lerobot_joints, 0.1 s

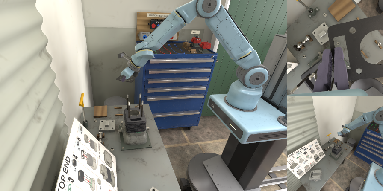R joints 17 40 5 97 -51 17 -126, 677 -175 295, 49 -25 -83, -48 -88 -1, 6. Torso joints 569. Camera 746 663 691, -18 -84 -51, -98 18 5
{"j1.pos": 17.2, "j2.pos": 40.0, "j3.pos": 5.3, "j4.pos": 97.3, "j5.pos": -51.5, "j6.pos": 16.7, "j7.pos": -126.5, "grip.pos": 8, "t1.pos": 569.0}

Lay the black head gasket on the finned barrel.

{"j1.pos": 13.7, "j2.pos": 37.5, "j3.pos": 5.5, "j4.pos": 102.5, "j5.pos": -53.4, "j6.pos": 13.1, "j7.pos": -125.5, "grip.pos": 0, "t1.pos": 569.1}
